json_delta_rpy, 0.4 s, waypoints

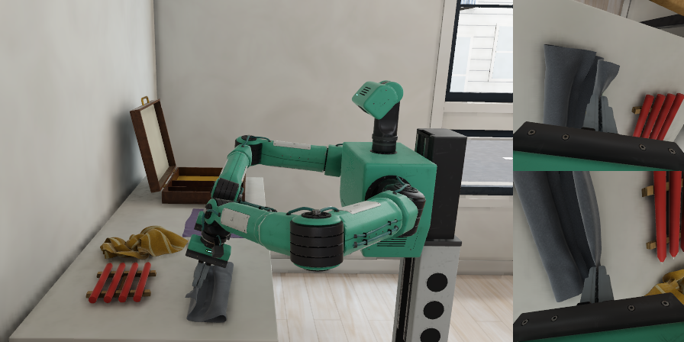R 598 67 82, 31 1 -95, 95 0 31, 2. L 600 247 81, 32 0 -95, 95 1 32, 2. Base. Camera 465 1367 686, -2 -97 -25, -100 1 2

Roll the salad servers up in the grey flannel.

{"right": {"position": {"x": -42.7, "y": -0.5, "z": -3.0}, "rotation": {"roll": 0.1, "pitch": -7.7, "yaw": 0.0}, "grip": 0.00}, "left": {"position": {"x": -42.6, "y": -0.6, "z": -3.4}, "rotation": {"roll": 0.1, "pitch": -7.5, "yaw": 0.0}, "grip": 0.05}, "base": {"forward": 0.0, "left": -0.1, "turn_left": 0.0}}
